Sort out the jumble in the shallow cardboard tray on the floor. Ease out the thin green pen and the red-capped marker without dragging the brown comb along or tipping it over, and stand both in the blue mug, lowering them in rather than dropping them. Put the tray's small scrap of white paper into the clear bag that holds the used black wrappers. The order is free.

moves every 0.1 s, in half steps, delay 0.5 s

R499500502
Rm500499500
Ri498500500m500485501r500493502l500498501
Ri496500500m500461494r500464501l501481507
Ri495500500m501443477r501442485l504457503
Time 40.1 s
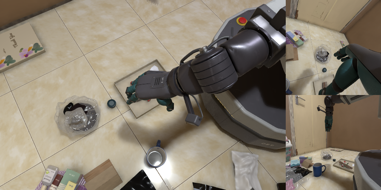C567 R508632301499600500402499522093t515490622i521603619m504605623r487605619l472601598e558580312

Rm502450466r503440464l509440482
Rm502471471r504463462l509452467
Rr503485473
Rm501497494r501496488l502495487
Rr500498494l502499494
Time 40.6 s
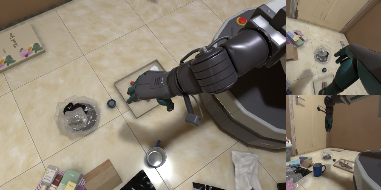C567 R508632301499600500402499522085t515490622i518603619m504577621r487582623l472590604e558581312

R493512515502496491500t500504500i499497501r500499497
R486532537503488480500t500508500i499494502l501499498
R481548554504482472500t500510500i500491503
R479552560503480470500t500510499i500490502
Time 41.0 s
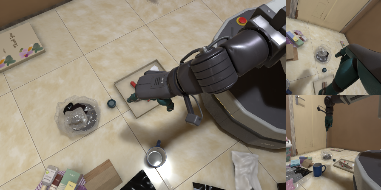C567 R508632301499600501402499522065t515490622i516603619m506537589r491533584l480534577e558581312

R477554563502478471500t500510496i500490497
R478554564498478473500t500511489i500490491
R478556564494476475500t500510487i500490486
R479558567491476475500t501509489i501490487
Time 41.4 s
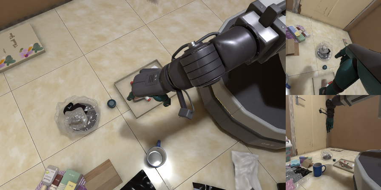C567 R506636306509600502402508516057t515496622i515599620m507537587r491531579l481532571e554582315

R478558571489476479500t501509493i501490492
R478558571483474482500t501510495i501491497
R478560571481474485500t500505498i500497498m500500499r500500499l501500500
R478560571480474490500t501512496i502490496m500499496r500499496l501500497
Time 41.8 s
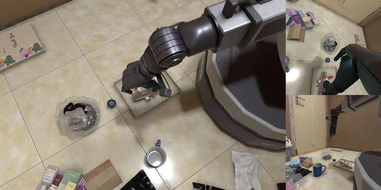C567 R503648320529596505404529501036t515510615i515585616m507537587r491531578l481532571e540588326

R478562574476474494500t500501499i500498500m499500500r500500499l501500500
R480562575476476499500t500502499i500497500
R480562575475478503500t500497501i499503502m500500502
R481562577474478508500r500500501
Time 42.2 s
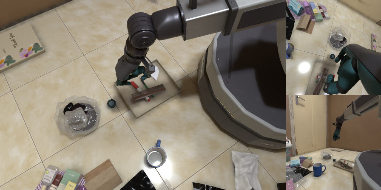C567 R499661334543590503412542479018t517522605i517573606m507536587r491531578l481532571e527598343

R483560575473480512500
R483560575472482516500
R482558572474486520500
R485556569477488523500
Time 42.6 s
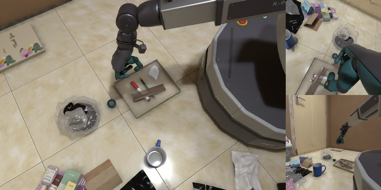C567 R495674350546589496419540456012t517526603i517569604m506536586r491531578l482532570e518611364

R489542550485492519500
R496520525493496509500
hold
R500500500
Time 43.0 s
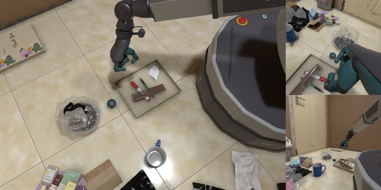C567 R491688365539591483424521438014t517525604i517571605m506536587r491531579l482532570e513626386

hold
R500504500
R500516500e500516500
R500530500e500530500
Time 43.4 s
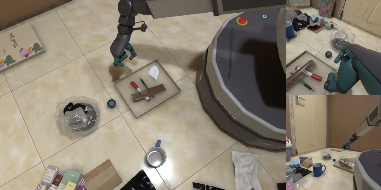C567 R489695374530592476426507433014t517525604i517571605m506536587r491531579l482532570e514637400

R500542500e500542500
R500552500e500552500
R500558500e500556500
R500544500e500544500
R500540500e500540500
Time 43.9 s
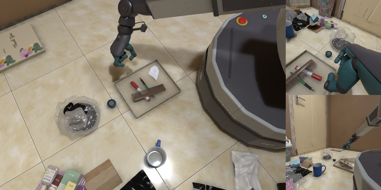C567 R489695374530592476426507433014t517525604i517571605m506536587r491531579l482532570e514639400

R500542500e501544498
R500546500e500546500
R500546500e500546500
R500546500e500546500
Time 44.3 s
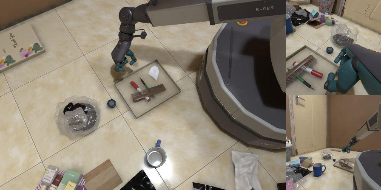C567 R489707374530592476426507433014t517525604i517571605m506536587r491531579l482532570e513649400

R500538500e500538500
R500526500e502528501
hold
hold
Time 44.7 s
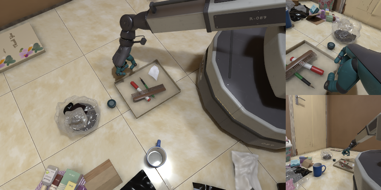C567 R489715373530592476426507433014t517525604i517571605m506536587r491531579l482532570e513658399

hold
hold
hold
R518516476
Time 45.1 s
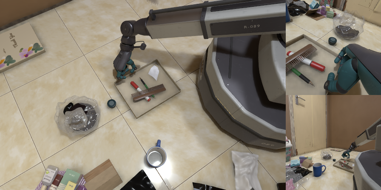C567 R489724373530592476426507433014t517525604i517571605m506536587r491531579l482532570e514666399

R535530454500502500500
R533534457
R520532470
R509532485
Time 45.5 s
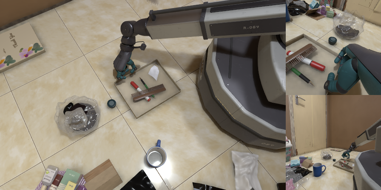C567 R489724373530592476426507433014t517525604i517571605m506536587r491531579l482532570e514667399

R502530497
R500520500
hold
Rt501504500i501497500m500501501
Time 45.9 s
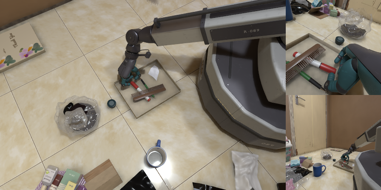C567 R494730366530592476425507434014t517525604i517571605m506536587r491531579l482532570e519670393

Rt501505500i501495500r500500499
hold
Rt500498500i500496500
Ri500495499
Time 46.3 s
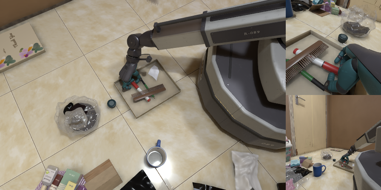C567 R495734365529593476425507434014t517525604i517571605m506535585r492531579l483532570e520675392

Ri500495499
Ri501495499
Ri501496499
Ri501496499
